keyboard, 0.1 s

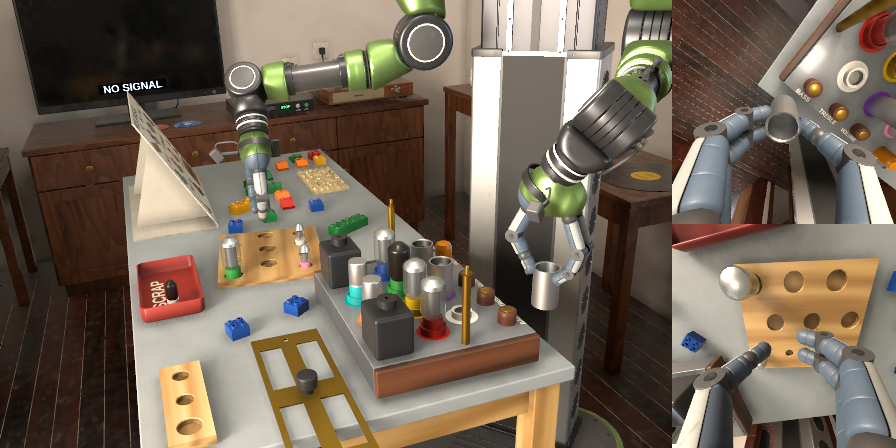R -171 446 1195, 0 100 -1, -20 1 98, 28, tips 0 -23 145, 12 22 146, -12 22 147. L 276 431 849, 0 100 0, -78 0 62, 28, tips 0 23 145, 12 -22 146, -12 -22 146. Base. Camera 570, -2 38 93, 100 6 0

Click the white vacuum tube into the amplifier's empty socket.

R> d14 f5 w15 x1 L> x15
